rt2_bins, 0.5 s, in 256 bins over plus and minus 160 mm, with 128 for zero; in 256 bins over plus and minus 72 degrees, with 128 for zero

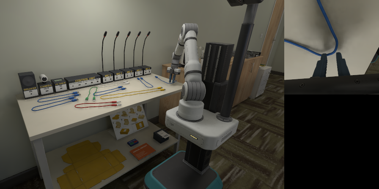R -260 -426 836, 17 3 -99, -20 98 -1, 20. Base. Camera 878 497 1301, -60 -70 -38, -77 64 3

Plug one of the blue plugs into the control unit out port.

0 123 127 157 128 128 128 209 128 128 128
